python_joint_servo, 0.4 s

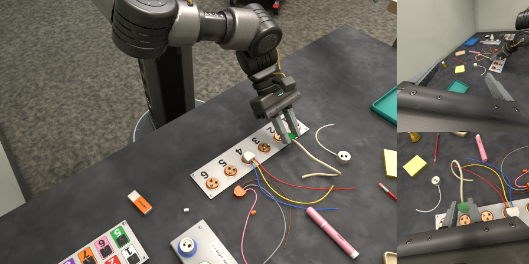R joints 78 -8 -108 83 -59 -51 -19, 574 92 49, 67 15 -73, 23 -97 0, 24. L joints -18 57 44 121 -57 13 -138, 457 439 275, 75 -59 -29, -65 -63 -43, 110. Torso joints 727. Base. Camera 903 -281 625, -58 24 -78, 41 91 -3
right.servo_j([1.369, -0.137, -1.879, 1.441, -1.037, -0.892, -0.340])
right.gripper.move(0.024)
left.servo_j([-0.309, 0.988, 0.761, 2.113, -0.998, 0.232, -2.413])
left.gripper.move(0.110)
torso.move(0.727)
base.move(0.000, 0.000, 0.000)

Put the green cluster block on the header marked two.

right.servo_j([1.359, -0.147, -1.814, 1.431, -1.157, -0.799, -0.293])
right.gripper.move(0.000)
